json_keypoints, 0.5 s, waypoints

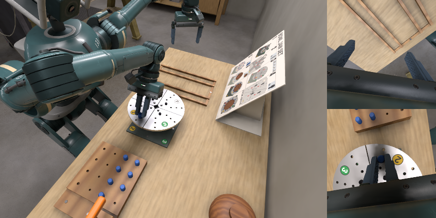R 370 -66 123, 0 -45 -89, -100 0 -1, 15. L 379 349 204, 0 1 -100, -84 -54 -1, 106. Base. Camera 592 -429 617, -24 62 -75, 91 41 5
{"right": {"points": [369.3, -11.9, 230.2, 387.2, -65.9, 123.1, 352.5, -65.7, 122.9]}, "left": {"points": [378.8, 347.9, 323.7, 326.0, 315.0, 203.2, 432.5, 382.8, 204.2]}, "base": [0.0, 0.0, 0.000]}

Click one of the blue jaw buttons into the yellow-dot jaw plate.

{"right": {"points": [370.4, -14.3, 230.0, 380.2, -66.9, 122.1, 360.1, -66.8, 122.1]}, "left": {"points": [380.0, 347.4, 323.2, 327.1, 314.5, 202.8, 433.6, 382.3, 203.6]}, "base": [0.0, 0.1, 0.000]}
